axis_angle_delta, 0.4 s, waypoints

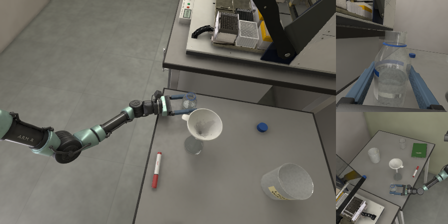R 625 211 66, 100 9 0, 9 -100 0, 64. Camera 456 -203 713, 8 50 -86, 100 -7 5

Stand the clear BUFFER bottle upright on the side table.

gripper: 7.7
